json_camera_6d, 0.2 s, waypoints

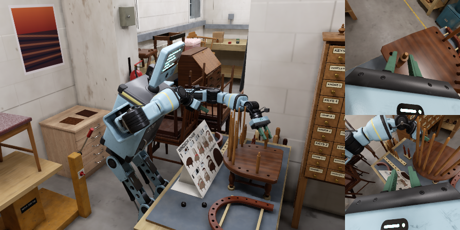R 178 -30 1520, 73 36 58, 48 33 -81, 30. L 548 128 1576, 33 86 -40, -91 17 -38, 30. Base. Camera 1755, -2 -92 -39
{"right": {"position": [0.178, -0.030, 1.520], "rotation": [0.487, -0.871, -0.069, 0.482, 0.334, -0.810], "gripper": 0.030}, "left": {"position": [0.548, 0.128, 1.576], "rotation": [0.258, -0.484, -0.836, -0.909, 0.171, -0.380], "gripper": 0.030}, "base": [0.000, 0.000, 0.000]}

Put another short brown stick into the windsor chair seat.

{"right": {"position": [0.178, -0.030, 1.519], "rotation": [0.487, -0.871, -0.069, 0.482, 0.334, -0.810], "gripper": 0.030}, "left": {"position": [0.541, 0.117, 1.586], "rotation": [0.255, -0.489, -0.834, -0.909, 0.173, -0.379], "gripper": 0.030}, "base": [-0.001, 0.000, 0.000]}
